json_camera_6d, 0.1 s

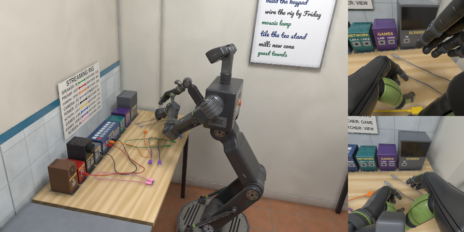R -57 -80 2196, -31 95 1, -79 -27 56, 96, tips 15 -12 123, 21 106 124, 4 106 125, -13 107 122, -28 104 102. L -94 7 2243, 3 45 89, 99 8 -8, 15, tips 15 -26 125, 15 -68 125, 6 -43 74, -10 -40 66, -21 -39 60. Base. Camera 1826, 4 -91 -42
{"right": {"position": [-0.057, -0.080, 2.196], "rotation": [-0.531, -0.165, -0.831, -0.787, -0.266, 0.556], "gripper": 0.096, "thumb": [0.015, -0.012, 0.123], "index": [0.021, 0.106, 0.124], "middle": [0.004, 0.106, 0.125], "ring": [-0.013, 0.107, 0.122], "little": [-0.028, 0.104, 0.102]}, "left": {"position": [-0.094, 0.007, 2.243], "rotation": [0.107, -0.887, 0.448, 0.994, 0.082, -0.076], "gripper": 0.015, "thumb": [0.015, -0.026, 0.125], "index": [0.015, -0.068, 0.125], "middle": [0.006, -0.043, 0.074], "ring": [-0.010, -0.040, 0.066], "little": [-0.021, -0.039, 0.060]}, "base": [0.000, 0.000, 0.000]}

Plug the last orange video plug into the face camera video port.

{"right": {"position": [-0.056, -0.080, 2.194], "rotation": [-0.532, -0.166, -0.831, -0.787, -0.267, 0.557], "gripper": 0.096, "thumb": [0.015, -0.012, 0.123], "index": [0.021, 0.106, 0.124], "middle": [0.004, 0.106, 0.125], "ring": [-0.013, 0.107, 0.122], "little": [-0.028, 0.104, 0.102]}, "left": {"position": [-0.094, 0.006, 2.241], "rotation": [0.108, -0.887, 0.448, 0.994, 0.082, -0.076], "gripper": 0.015, "thumb": [0.015, -0.025, 0.124], "index": [0.015, -0.069, 0.125], "middle": [0.006, -0.043, 0.075], "ring": [-0.010, -0.040, 0.066], "little": [-0.021, -0.039, 0.059]}, "base": [0.001, 0.044, 0.087]}
